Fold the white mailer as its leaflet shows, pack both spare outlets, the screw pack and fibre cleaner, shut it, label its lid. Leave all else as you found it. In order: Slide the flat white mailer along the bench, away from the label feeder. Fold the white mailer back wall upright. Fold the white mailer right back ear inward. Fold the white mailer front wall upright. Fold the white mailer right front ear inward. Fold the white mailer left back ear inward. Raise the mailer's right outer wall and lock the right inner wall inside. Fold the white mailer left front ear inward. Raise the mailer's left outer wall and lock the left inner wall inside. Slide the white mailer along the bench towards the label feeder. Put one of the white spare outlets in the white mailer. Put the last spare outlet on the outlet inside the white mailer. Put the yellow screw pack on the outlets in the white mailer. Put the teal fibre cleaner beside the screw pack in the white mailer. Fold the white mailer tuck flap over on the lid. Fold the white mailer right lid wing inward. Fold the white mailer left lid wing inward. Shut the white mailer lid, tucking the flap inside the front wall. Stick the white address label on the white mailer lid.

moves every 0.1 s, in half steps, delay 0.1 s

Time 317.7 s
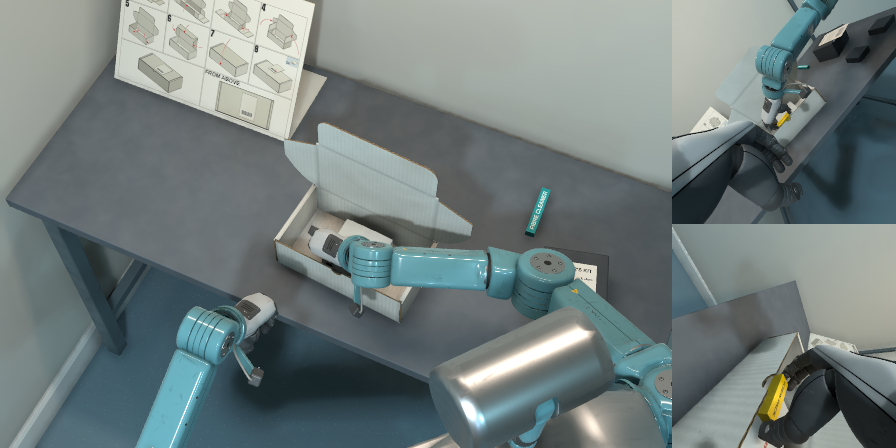C558 R495899482522587545413496550057t514509624i521583626m503579626e578857441 L460872426492600504449500414026t515474624i521433625m504433625e427855345

Rt502491500i500507500m500511500
Rt502491500
Rt503493500m501504500
Rt503495500
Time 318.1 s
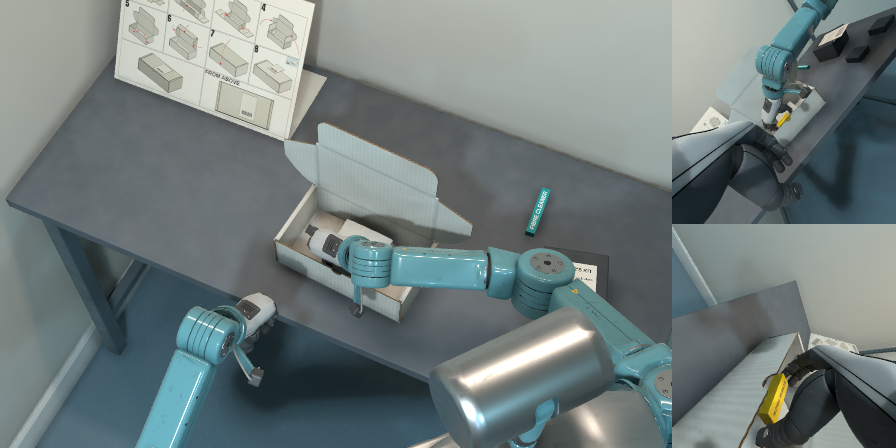C558 R495899482522587545413497549073t514502624i521590626m503589626e578857441 L460872426492600504449500414026t515474624i521433625m504433625e427855345

hold
Rt503499500
Rt503501500
hold
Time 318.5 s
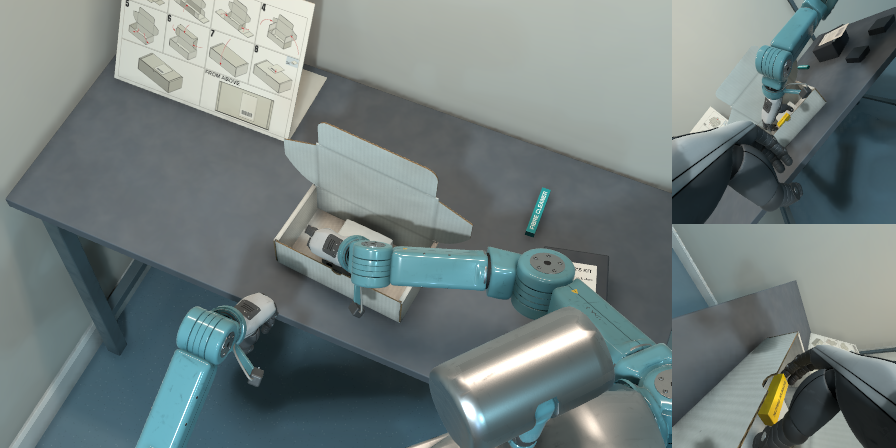C558 R495899482522587545413497549077t514498624i521590626m504590626e578857441 L460872426492600504449500414026t515474624i521433625m504433625e427855345

Rt503502500
R500496500t503503500
R499472497e502472510
R503444495t501504500i500499499m500497499e507448521
R528428483497500501500t499508500i500494499m500492499e534450532
R558432468492498503500t498513500i500489500m500488500e563470535
